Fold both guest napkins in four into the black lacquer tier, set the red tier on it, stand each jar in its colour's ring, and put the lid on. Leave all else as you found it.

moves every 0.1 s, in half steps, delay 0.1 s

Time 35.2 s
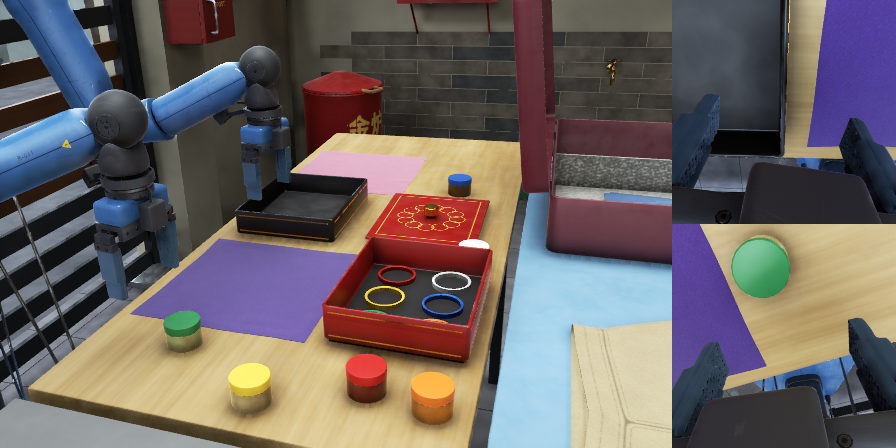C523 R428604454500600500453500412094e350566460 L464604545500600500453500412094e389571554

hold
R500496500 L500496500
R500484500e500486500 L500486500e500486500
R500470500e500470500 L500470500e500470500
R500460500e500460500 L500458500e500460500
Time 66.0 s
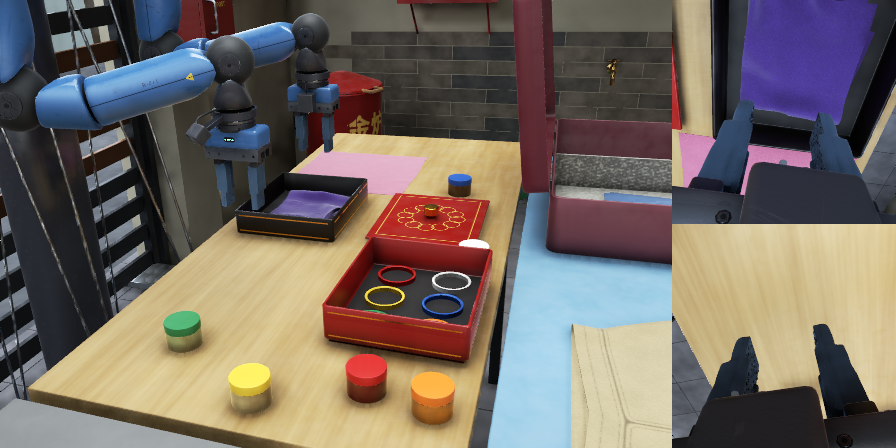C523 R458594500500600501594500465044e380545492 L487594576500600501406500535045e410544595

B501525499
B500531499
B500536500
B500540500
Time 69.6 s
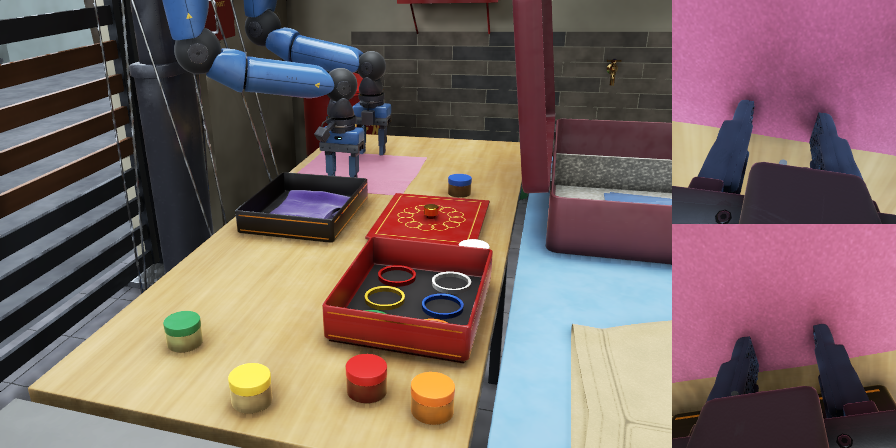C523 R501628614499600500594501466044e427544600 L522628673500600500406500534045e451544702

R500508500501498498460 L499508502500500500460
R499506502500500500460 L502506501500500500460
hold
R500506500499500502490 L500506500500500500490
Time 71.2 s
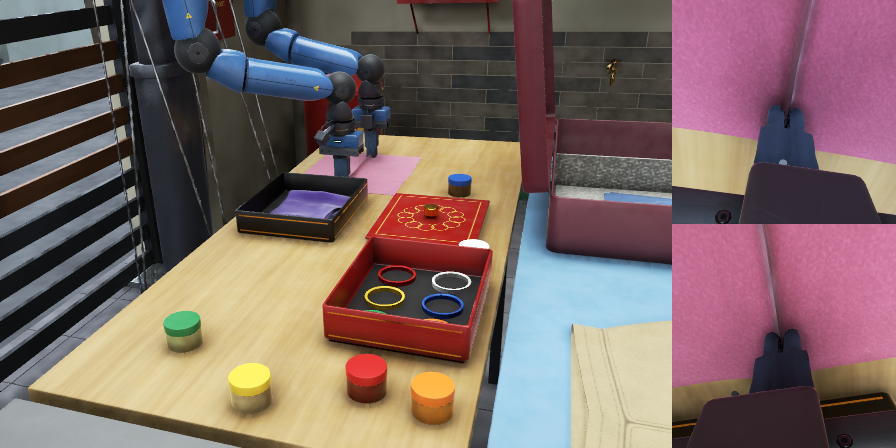C523 R501629614500600500594500467002e427544600 L522629673501600500406500534002e452544701

R495484502 L494484503
R487462504 L488462505
R480440508 L480440508
R473426509498500499500 L472426510
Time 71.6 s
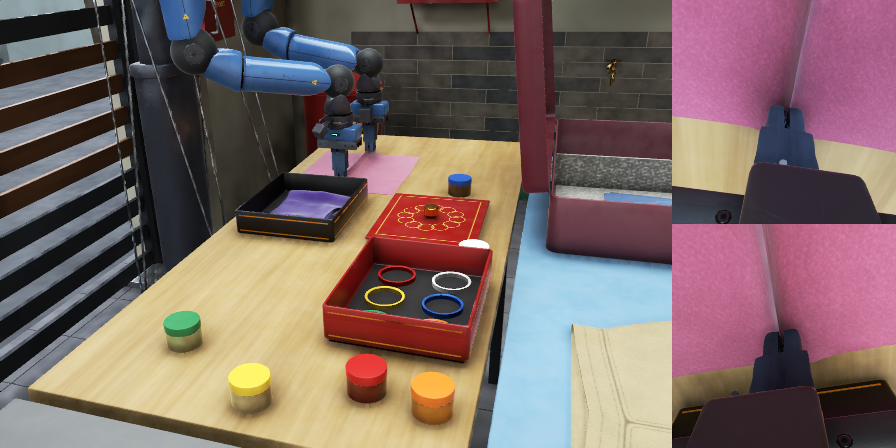C523 R498621615500600501594500467002e422545599 L520622674500600500406500534002e447544703

R465420511497500496500 L464420513499500497500
R459422515498500495500 L459420515498500495500
R458424516498500495500 L458422516498500495500
R458422516497500494500 L458424516498500495500
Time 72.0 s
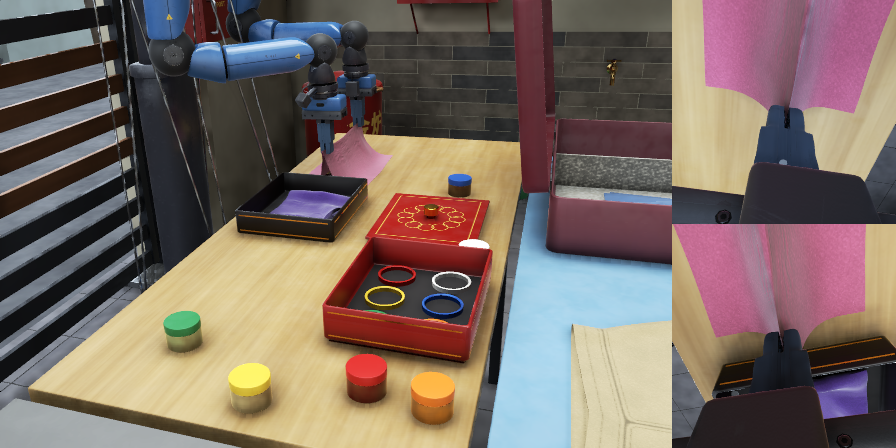C523 R491606618503600499594497467002e414544597 L512606677503600499406504534002e438543707

R459422515497500494500 L459424515497500494500
R459428515498500495500 L459426515497500494500
R465442511497502496500 L464440513
R478462507 L478462509501500498500
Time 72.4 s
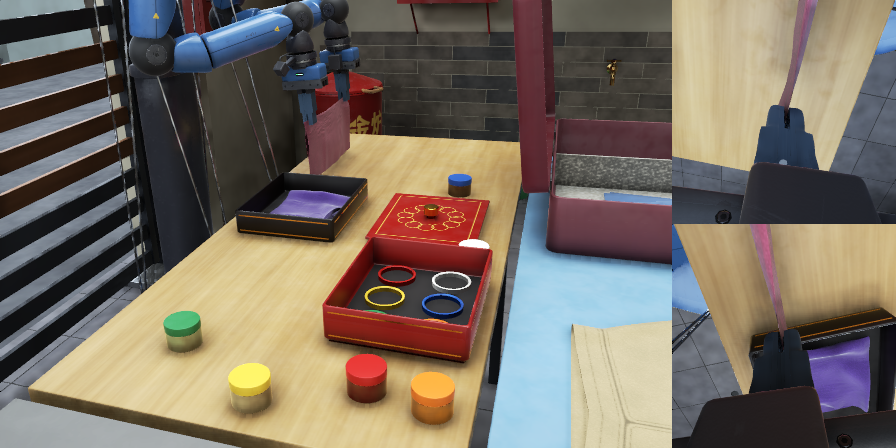C523 R481588621509600497594491466002e404543592 L502588680508600497406509534002e424538713

R500496500502500505500 L503496499503500504500
R522526493505500512500 L522526491503500511500
R536540487507500517500 L536542487505500516500
R541546485506500519500 L540546487506500519500
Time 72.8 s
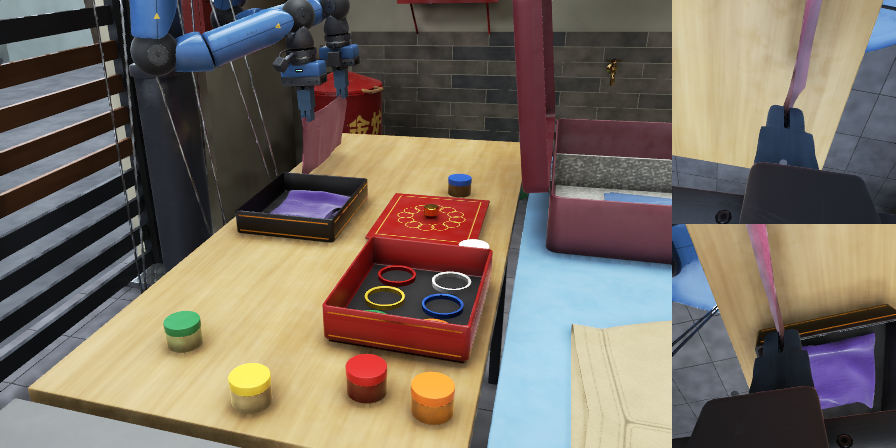C523 R484592620501600500594499466002e409544595 L505592679501600499406502534002e431541710

R541548485506500519500 L541546485506500519500
R541546485507500517500 L541546485507500517500
R545548483506500514500 L545548483506500514500
R549550480505500512500 L549550480505500512500
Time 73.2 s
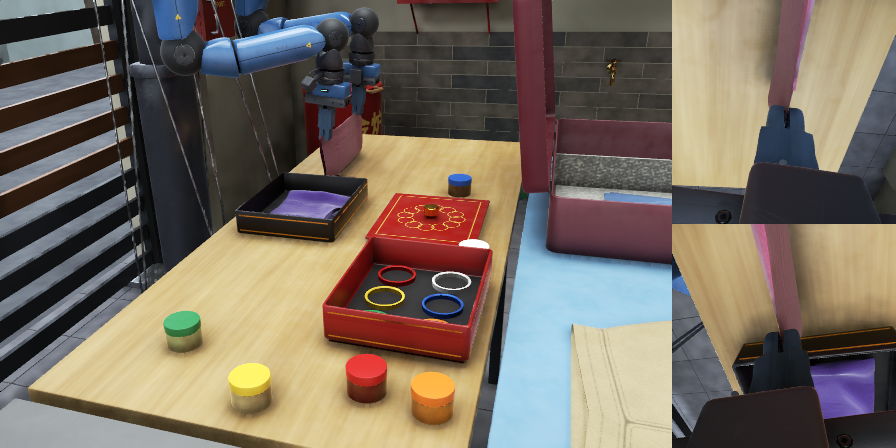C523 R494603617487599505593514466002e423544599 L515603676488599504407487534002e448544703

R550550481503500511500 L550550481505500512500
R550550481503500511500 L550550481505500512500
R547548484503500511500 L547548484503500511500
R541548485503500508500 L541548485503500508500
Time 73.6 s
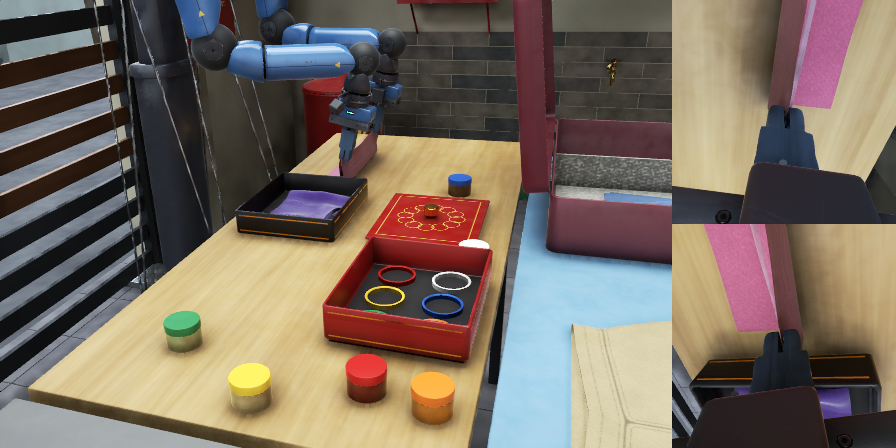C523 R505614613478597508592523467002e439542600 L526614672478597508408477533002e465544696

R539546486503500506500 L539548486503500506500
R536546487503500506500 L536546487503500506500
R531542487502500505500 L531540487502500505500
R525534491500500504518 L525532491500500504518
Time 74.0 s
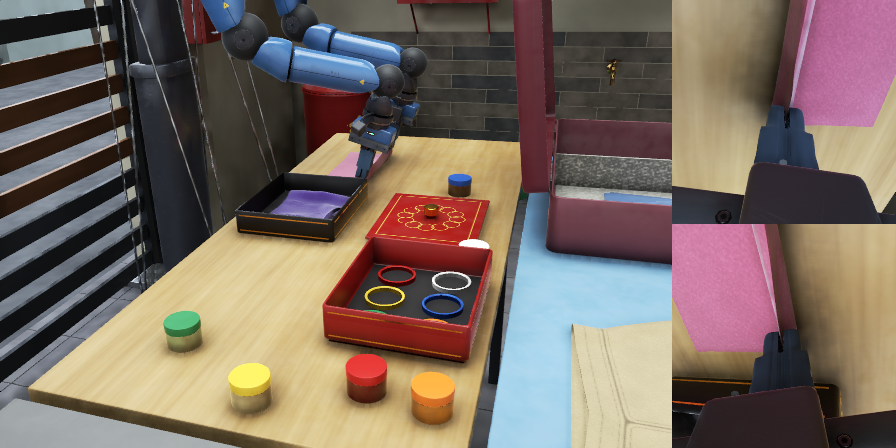C523 R513624610473596510590529468002e456537600 L534624669473596510410471532002e480541690

R514518494 L514518494
R504504497500500500500 L505504498500500500500
L497500501
hold
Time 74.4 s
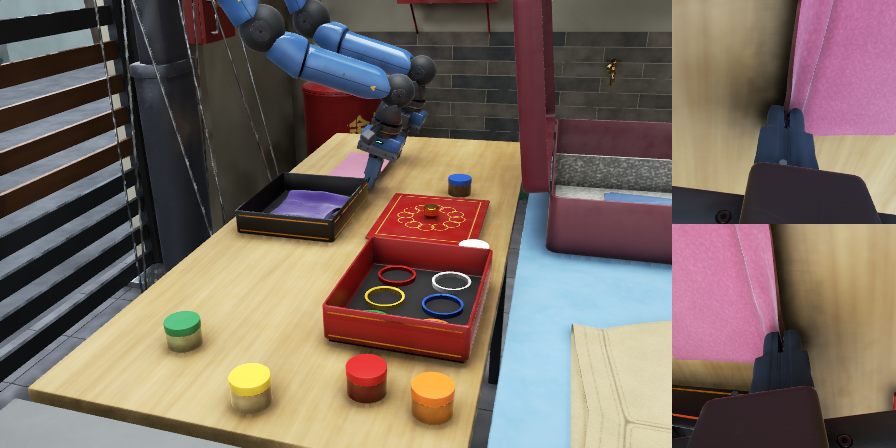C523 R515627609472595510590530468014e460535600 L536627668472595510410470532016e484539689

hold
R500496500 L503496499
R506476497499500497500 L508476497499500497500
R510454494497500492540 L511454497497500492540
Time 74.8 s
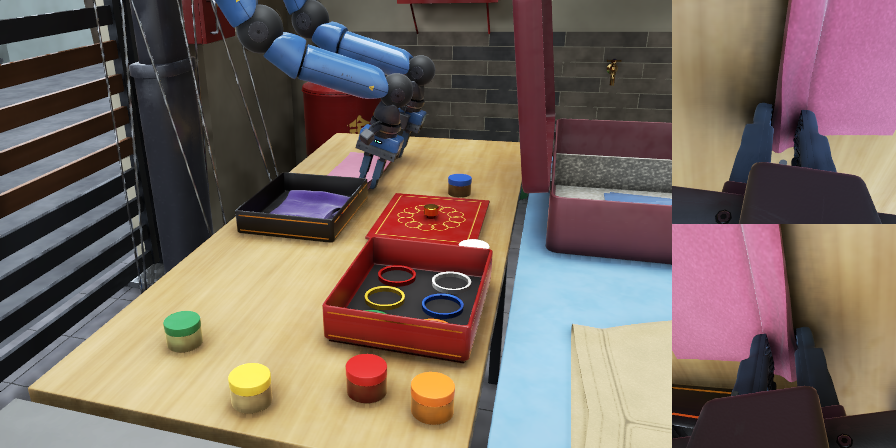C523 R516625609473596510590529468020e459535600 L537625668473596510410471533020e483540689

R493442496496500487540 L498442508496500487540
R473436500493500483529 L479436519495500484529
R462432500493500483500 L469432525493500483500
R448430500492500480500 L460430533492500480500
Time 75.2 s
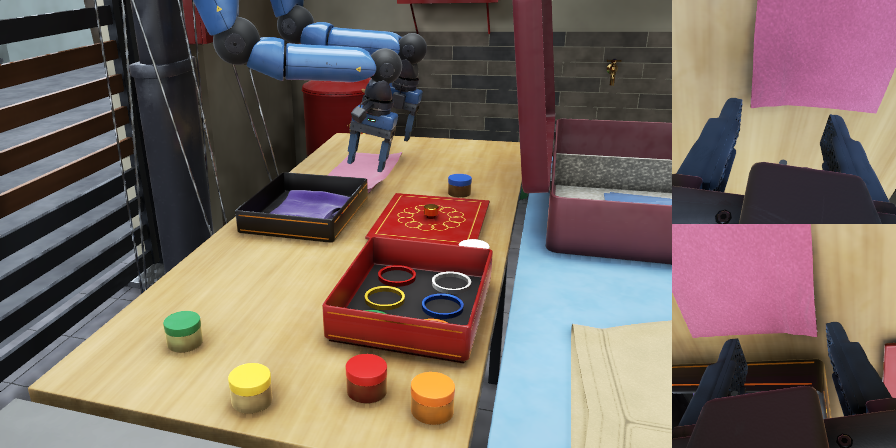C523 R512611608484599506593517467063e442542600 L534611671484599506407483533063e469543695

R434430502491500478500 L449430541491500478500
R438440502493500483500 L451440538494500481500
R453456503495500488500 L463456528496500487500
R475476501497500494500 L480476517497500492500
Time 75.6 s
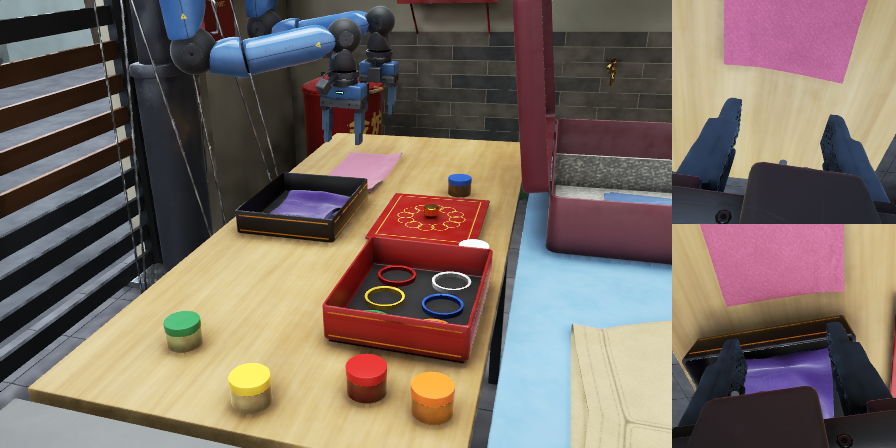C523 R499598608499600500594501466063e421545599 L524598678499600501406499534063e449544702

hold
R502500501
hold
hold
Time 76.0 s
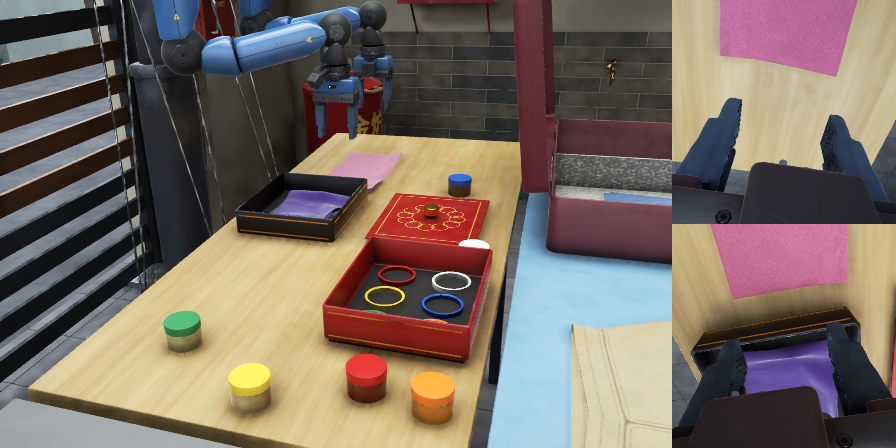C523 R499597608499600500594501466063e420545599 L524597679500600500406500534063e448544702

hold
L497498501
R498500504 L499498502
R499500502
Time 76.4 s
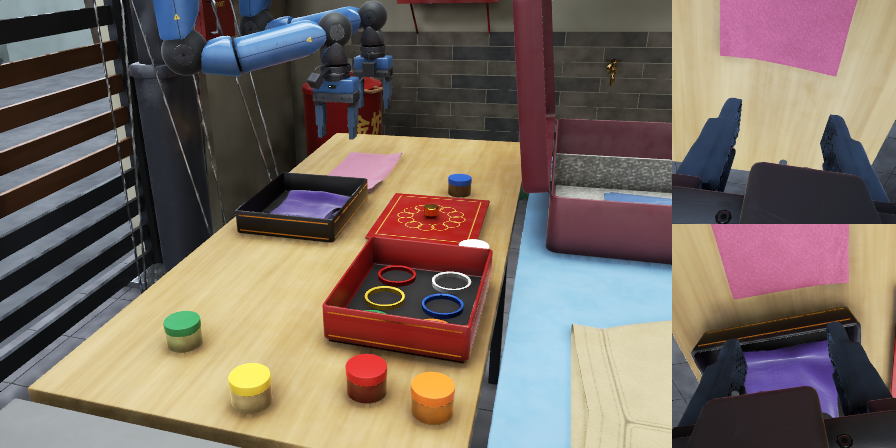C523 R498597609499600500594501466063e420545599 L524597679500600500406500534063e448544702

hold
hold
hold
R503506511501512498500
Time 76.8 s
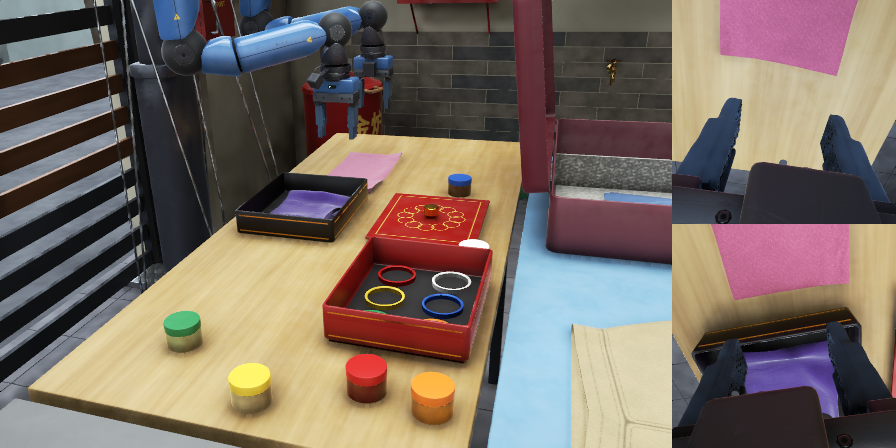C523 R498597608499600500594501466063e420545599 L524597679500600500406500534063e448544702

R509514522501528498500
R516524535500546500500
R522530545500560500500
R523534550500566500500
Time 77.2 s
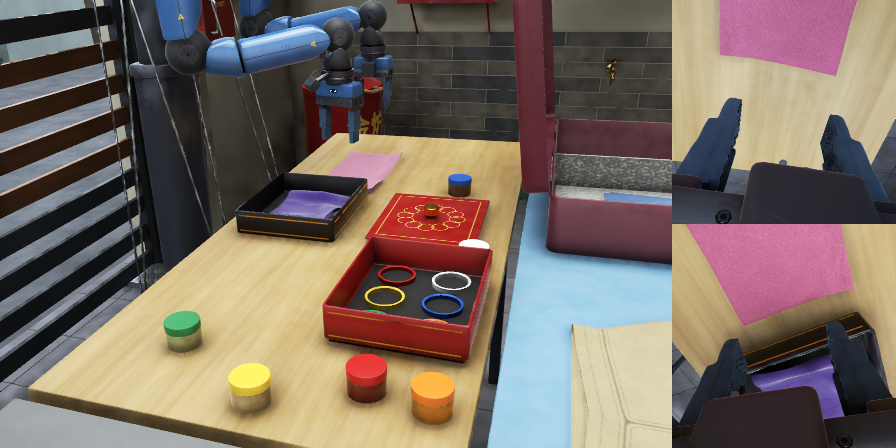C523 R501602616500600500578500437063e423544599 L524597679500600500406500534063e448544702

R523534552500568500500
R523534552500568500500
R523534552501568498500
R521534551501570498500
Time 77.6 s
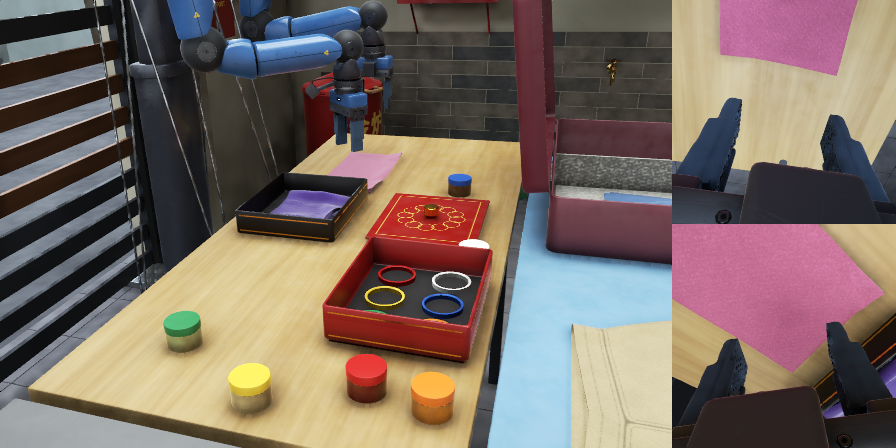C523 R506610628500600500537500407063e431544602 L524597679500600500406500534063e448544702

R521534551500570500500
R523534552500568500500
R523536550501566498500
R519544541501556498500
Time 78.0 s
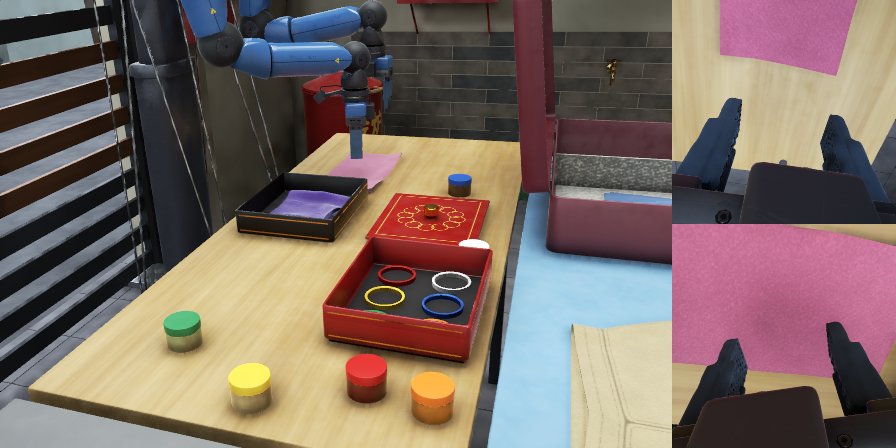C523 R511618639500600500485500401063e440542608 L524597679500600500406500534063e448544702

R513552531503542499500
R507546517503524499500
R502532505
R498522499
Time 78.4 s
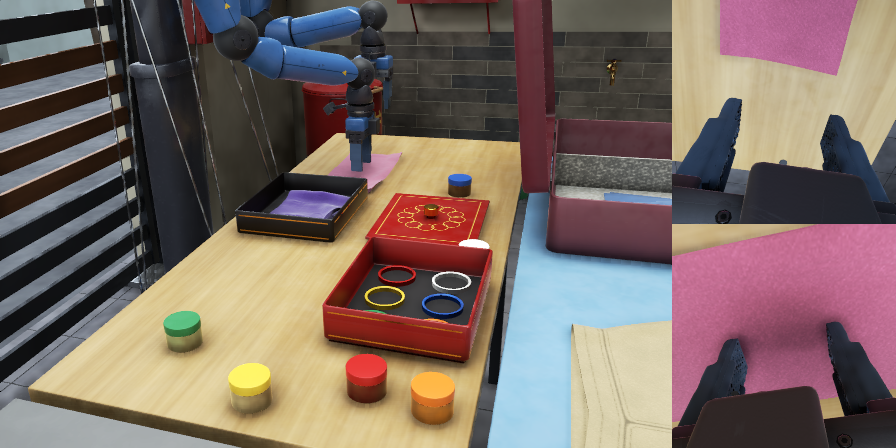C523 R513628643500600501465500406063e446540611 L524597679500600500406500534063e448544702

R498514499500500500460
R500508500500500500460
R500510500500498500490
R500510500500498500490
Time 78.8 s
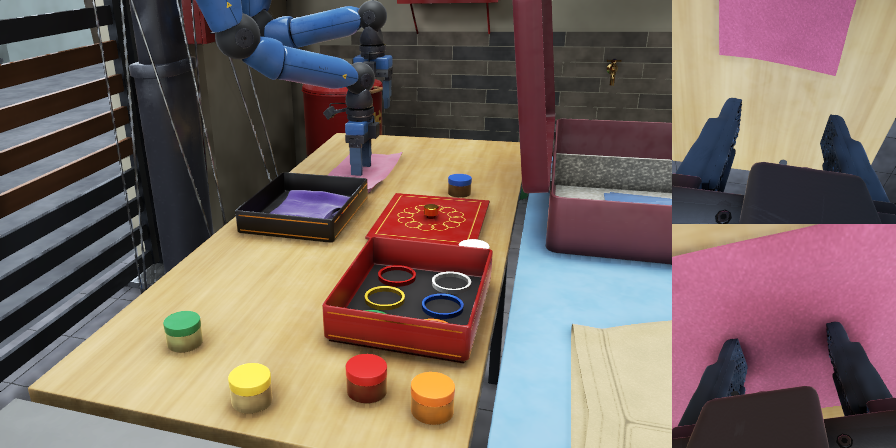C523 R513629643500600500465500406054e447539612 L523597679500600500406500534063e448544702

R499510497500500500490
R497506496500500500490
R495504497502500501490 L500500500
R496504498502500501490
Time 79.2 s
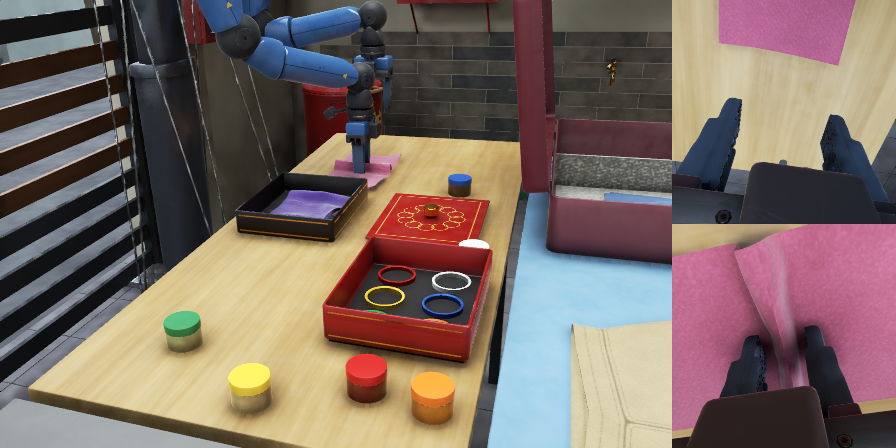C523 R513629644500600501465501406032e446539612 L524597679500600500406500534063e447544702

R496504498500500500490
R496504498500500500490
R496504498500500500490
R498504499500500500490
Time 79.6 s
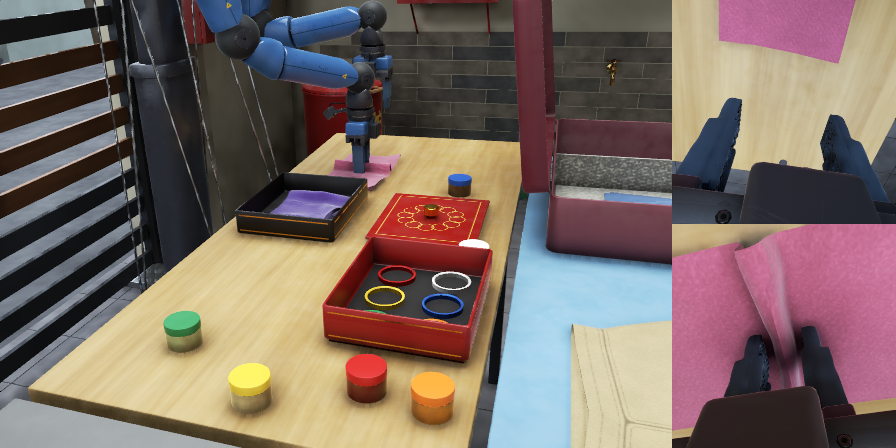C523 R513629643500600500465501406022e446539611 L524597679500600500406500534063e447544702

R498504499500498500490
R498504499500498500490
R498504499500500500490
R498504499500500500491
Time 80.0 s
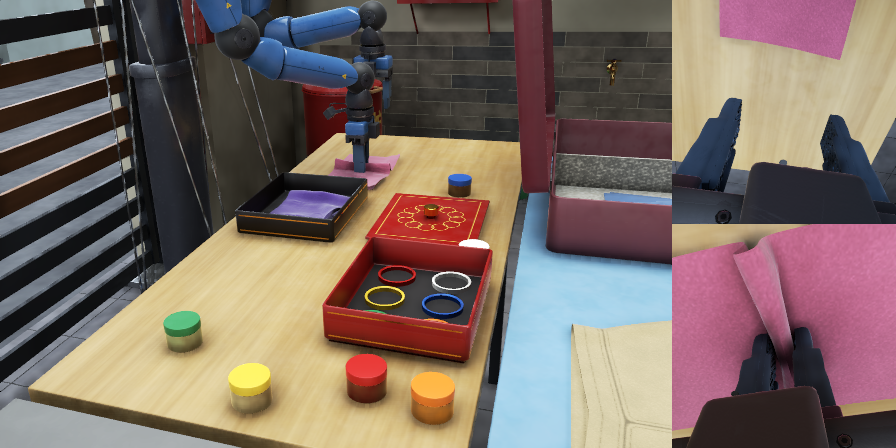C523 R513629643501600500465501406015e446539611 L524597679500600500406500534063e447544702

R498504499499500502493
R498504499499500502493
R499504497500500500493
hold
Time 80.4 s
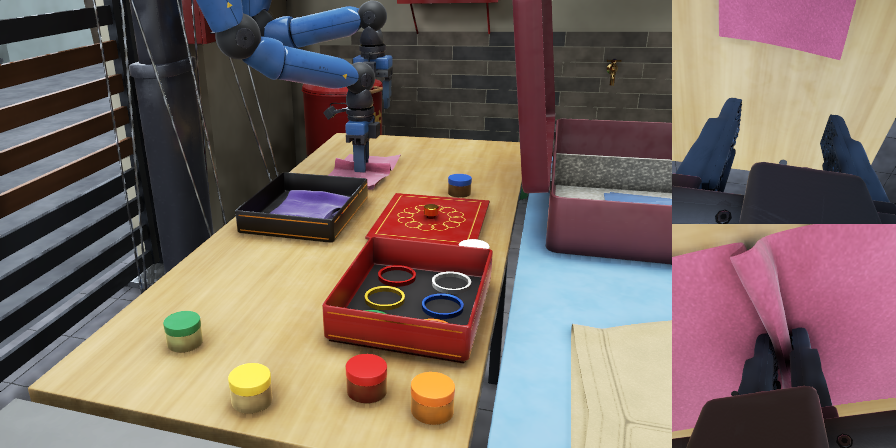C523 R513629644500600500465500406010e447539612 L524597679500600500406500534063e447544702

R496504498500500500495
R496504498500500500495
hold
hold
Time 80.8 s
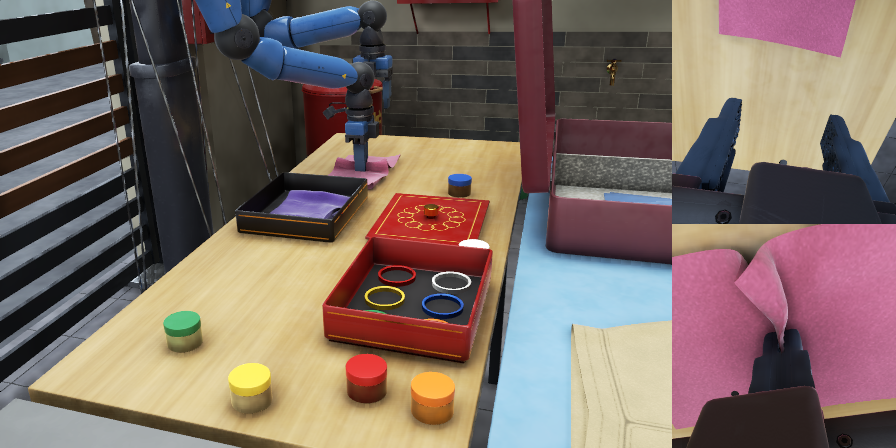C523 R513629644501600501465501406003e446539611 L524597679500600500406500534063e447544702

R499504497
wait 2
R499492497
R499476497
R501450498
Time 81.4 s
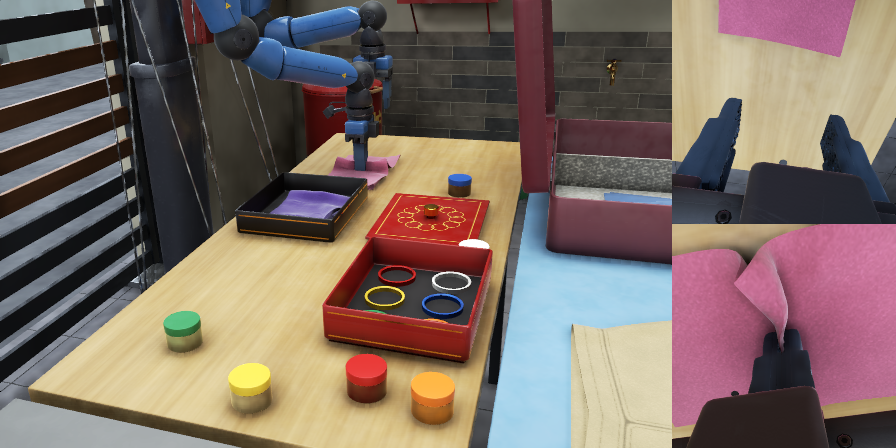C523 R513627643500600501465501406003e445540611 L524597679500600500406500534063e447544702

R498428499
R497416501
R499412502
R501412498
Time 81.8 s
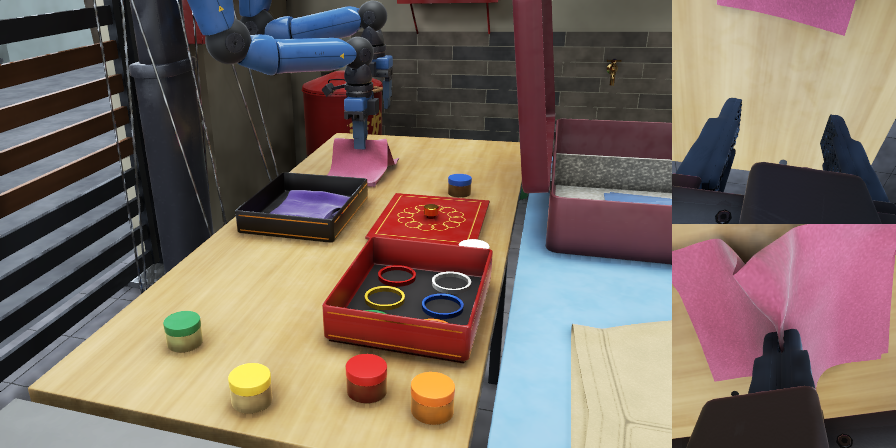C523 R513609643501600501465501406003e441541609 L524597679500600500406500534063e447544702

R498412495
R492416480498500499500
R485418463497500496500
R477430445498498495500
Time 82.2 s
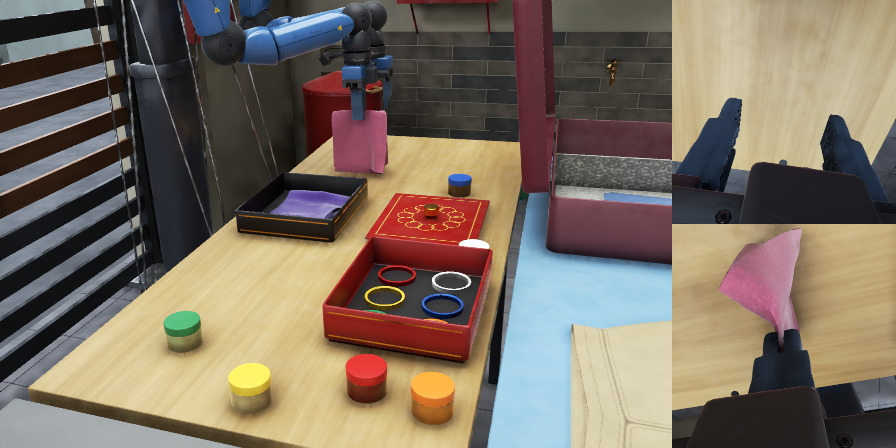C523 R512590639503600500465501406003e438542607 L524597679500600500406500534063e447544702

R468444432497498496500
R462464426496500498500
R459482423498500499500
R457494422
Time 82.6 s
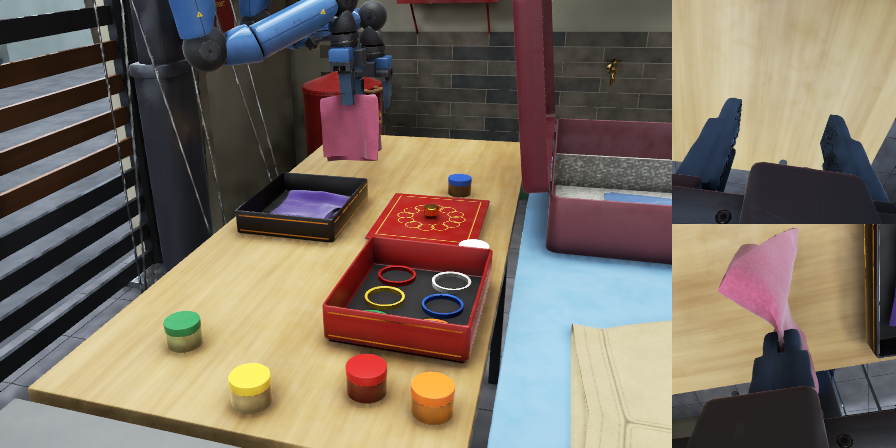C523 R504582623505600499466501406003e427544601 L524597679500600500406500534063e447544702

R456498423
R455500425498498499500
R456500423
R456500423
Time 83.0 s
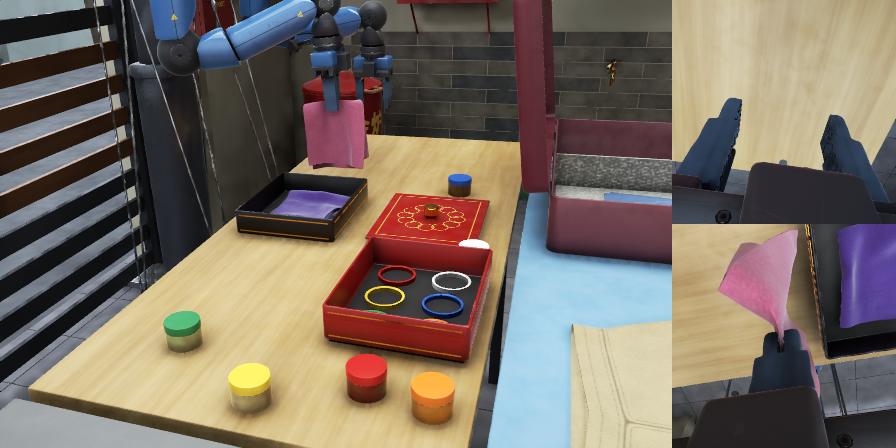C523 R494582606506600499467501406003e415544598 L524597679500600500406500534063e447544702

R459500427499498502500
R466500440
R476500456
R487500477
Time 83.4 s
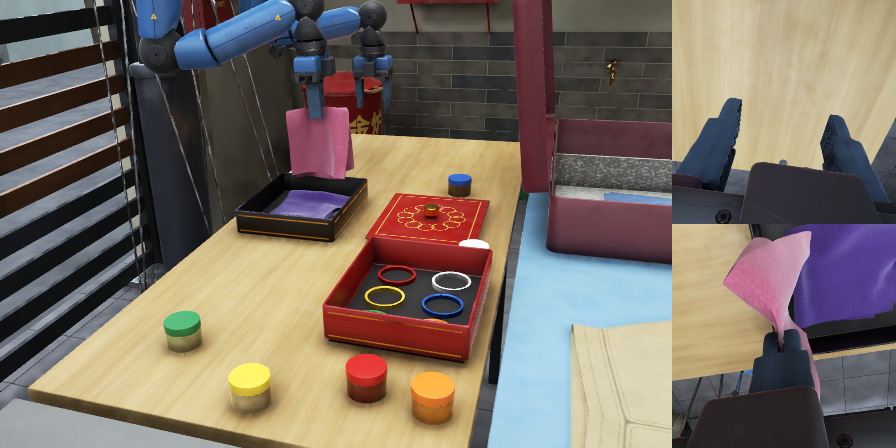C523 R487582594505600499468501405003e408544599 L524597679500600500406500534063e447544702

hold
R500500500
hold
hold
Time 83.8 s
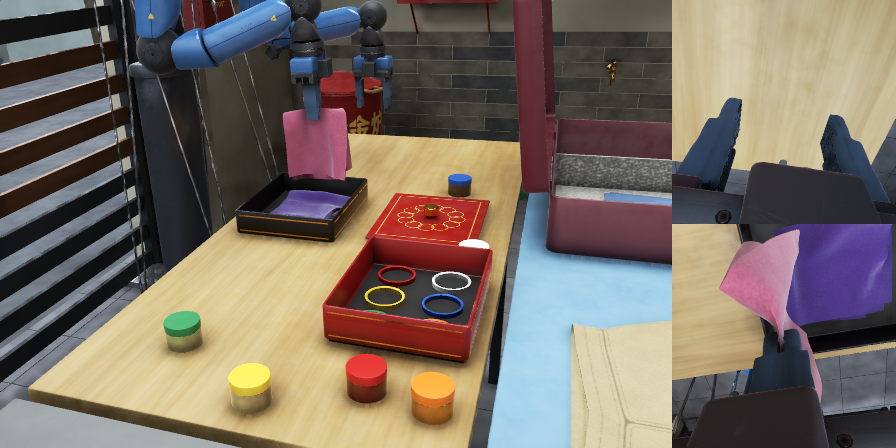C523 R486582592505600499468501405003e407544600 L524597679500600500406500534063e447544702

hold
R501500498
R503500499
hold
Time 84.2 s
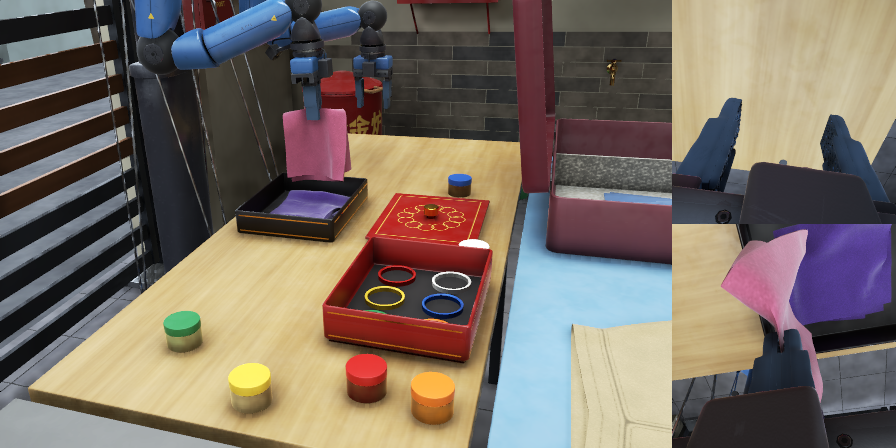C523 R487582592505600499468500405003e407544600 L524597679500600500406500534063e447544702

hold
R500500500
hold
hold
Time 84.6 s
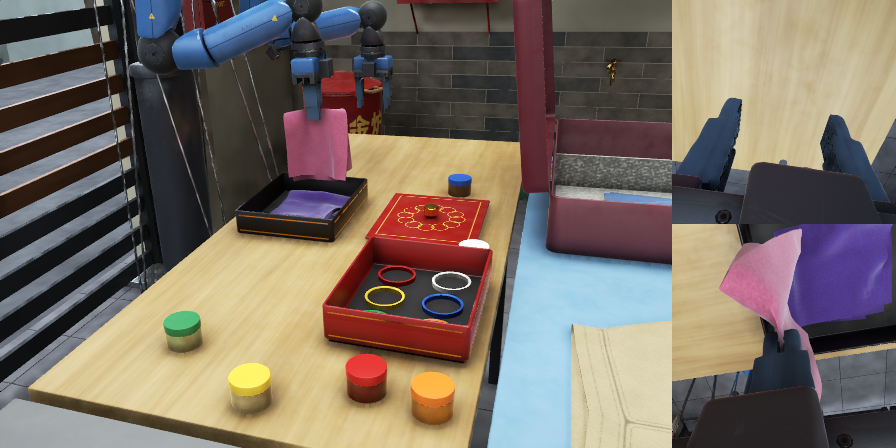C523 R487582592505600499468500405003e407544600 L524597679500600500406500534063e447544702

R500520496501500503500
R499542493502500505500
R497552485504500505500
R494554477510500503500
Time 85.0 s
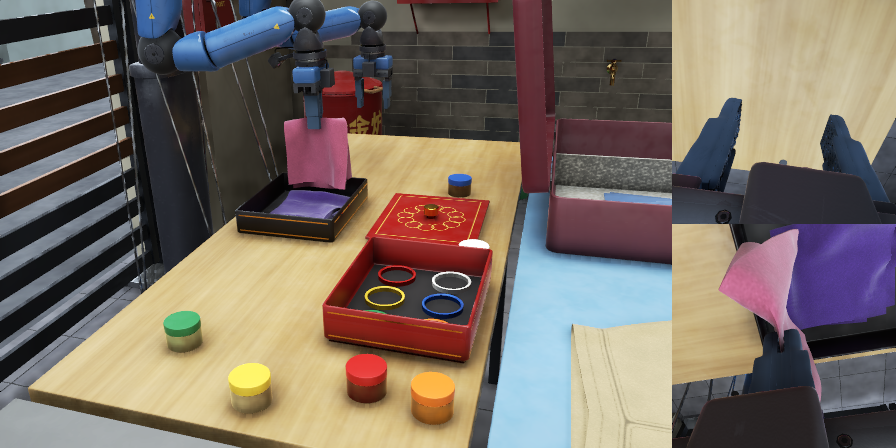C523 R487589590502600501468501405003e407544600 L524597679500600500406500534063e447544702

R490550468512500499500
R484544460513500497500
R481544454513500496500
R481546450514500494500
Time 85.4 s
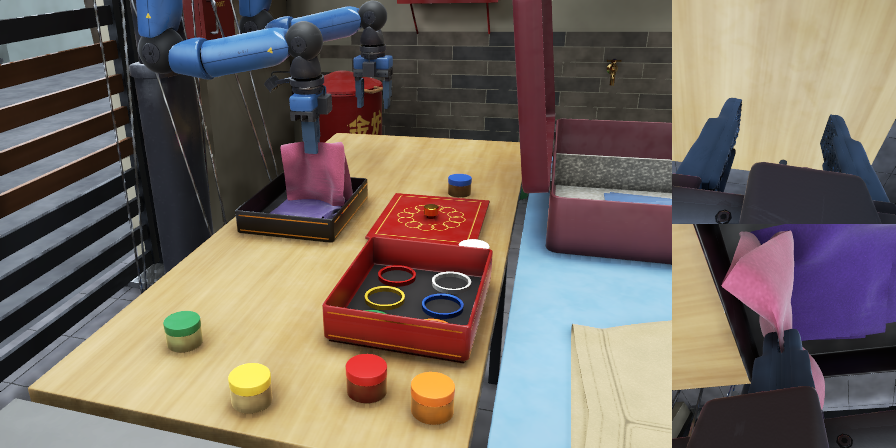C523 R484600581503599511468511406003e407544603 L524597679500600500406500534063e447544702

R483548451513500493500
R483550451512500495500
R484548453511500497500
R484546456508500497500
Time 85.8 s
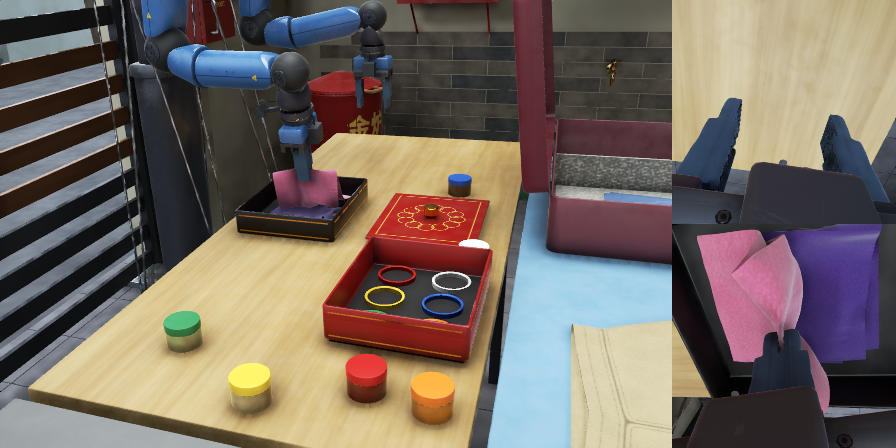C523 R480611570507597521468522408003e411544604 L524597679500600500406500534063e447544702

R485544459508500497500
R485542459508500497500
R487538464506500497500
R490530472505500498517
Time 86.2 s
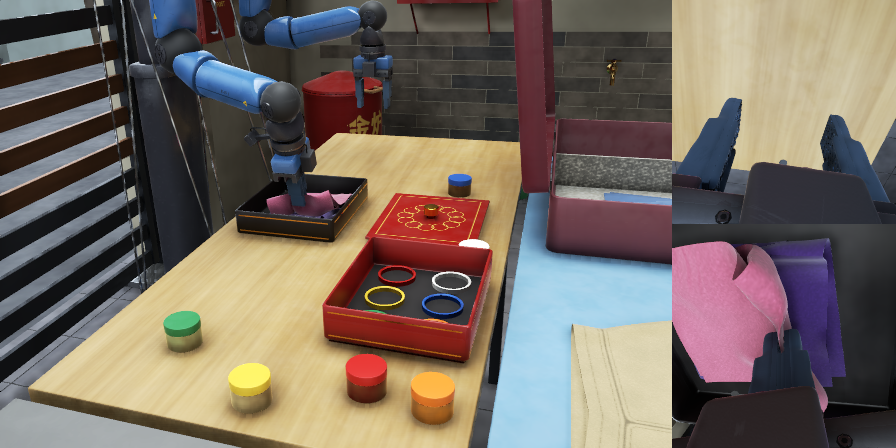C523 R477621562510596528469529409003e417545600 L524597679500600500406500534063e447544702

R495516484
hold
hold
hold
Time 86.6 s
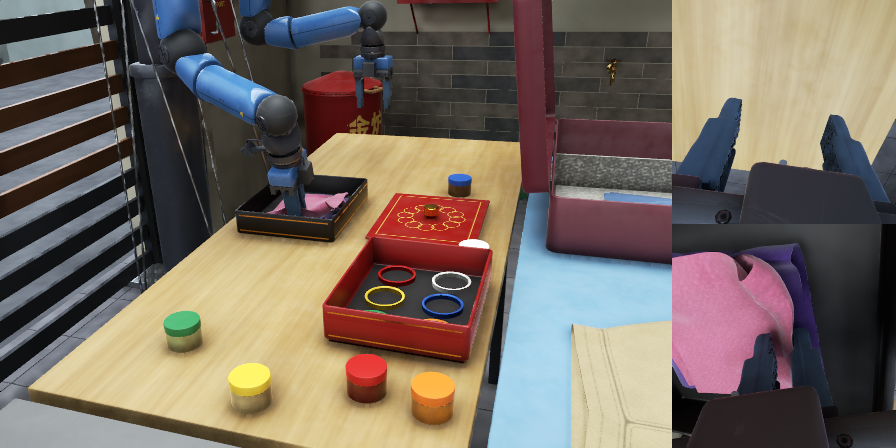C523 R476623559510595529469530410020e419545599 L524597679500600500406500534063e447544702

hold
R500496500 L499498497500498500471
R499480497497500501500 L492494480500488500500
R497456494495500502500 L483490460498478499500
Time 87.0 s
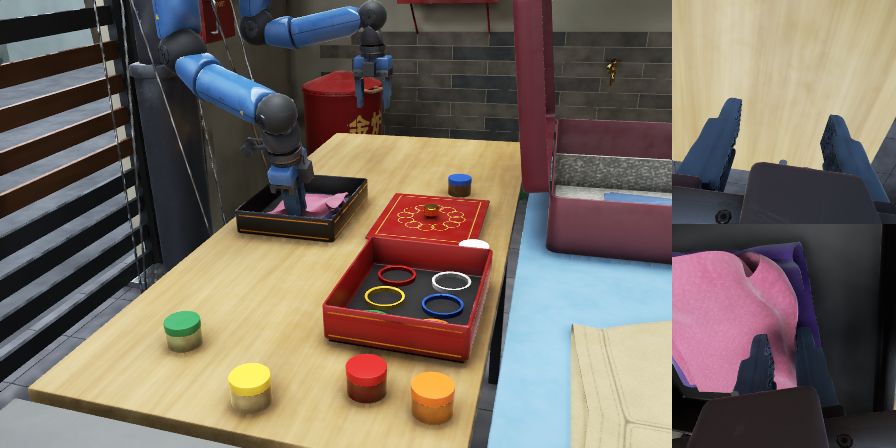C523 R476621559509596528469529409020e418545600 L523596678500600500405500530059e447544703

R495428488490500502500 L470484435496462498500
R493404483487500503514 L461478414496448500500
R491390475481502502500 L457474401496442500500
R490388468476502499500 L456474394495438497500
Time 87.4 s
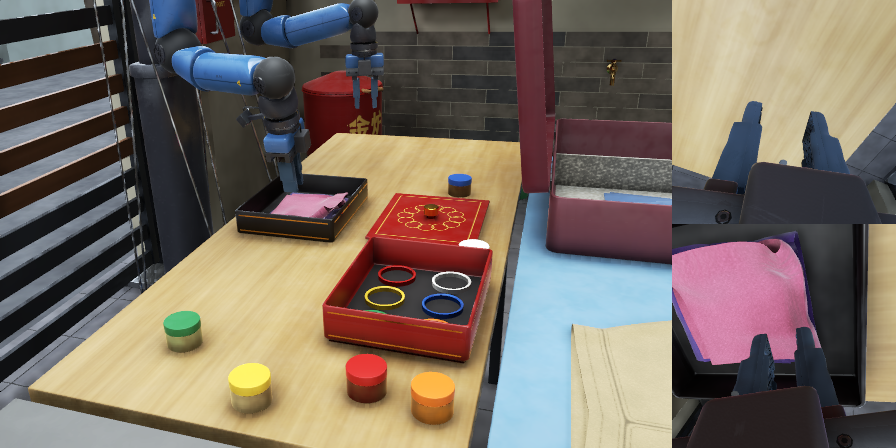C523 R475604556508598520469521407020e416544602 L517593663501600499400501500034e447544704

R490392468476500499500 L455472391494436499500
R491402469476500499500 L455472391496436500500
R492426476482502500500 L456472389496436500500
R495454484488502501500 L455472391494436499500
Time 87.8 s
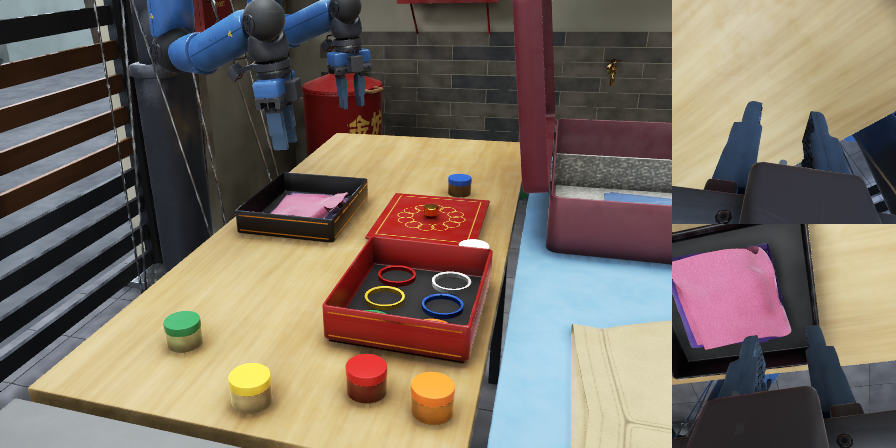C523 R473582549510599501468504405034e414544604 L507587639505600497411503454034e454545702

R498478490 L455474391494436499500
R499492497 L455474391494436499500
L458474399496440500500
L461476410496446500500
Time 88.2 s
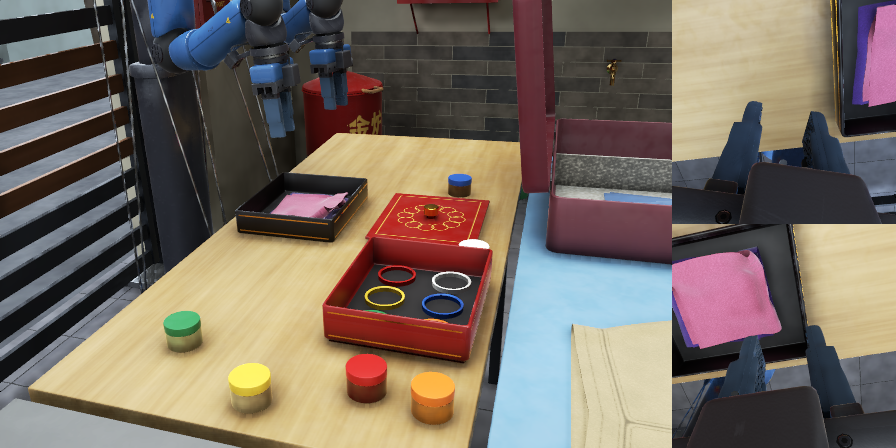C523 R473577548510600497467501405034e414544604 L497581615508600497443502418034e460544690

L471482431496460500500
L482488457498474499500
L492492480498488499500
hold
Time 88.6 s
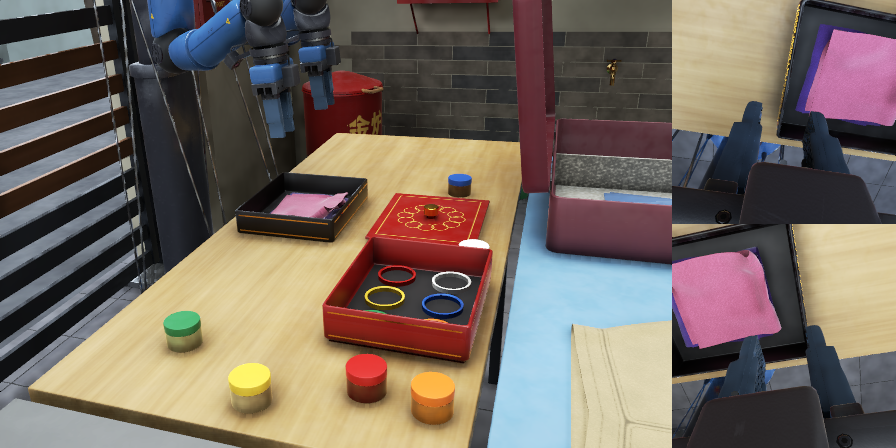C523 R473578548510600498467501405034e414544604 L492577602510599497468501405034e463541677

hold
hold
hold
hold
L501500498
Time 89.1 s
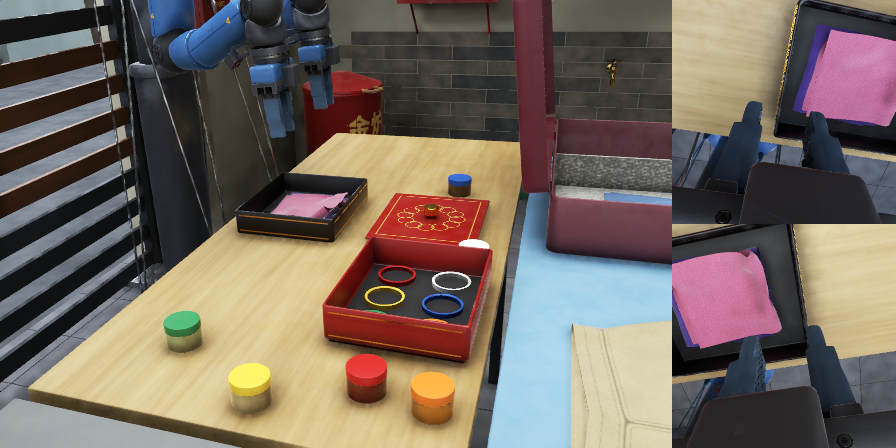C523 R473577548510600498467501405034e414544604 L492577602510599497467500405034e463541677

L503502499
hold
hold
L500498500
